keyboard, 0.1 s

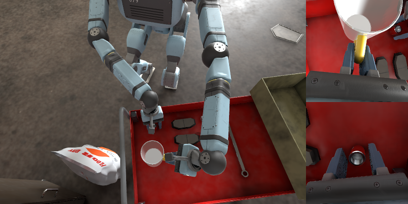R -33 767 267, 8 94 -33, -98 0 -22, 44. L 38 653 97, -65 75 15, 23 0 97, 14. Camera 1511, -4 89 46, 100 5 0

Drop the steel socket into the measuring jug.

R> x29 L> a1 x14
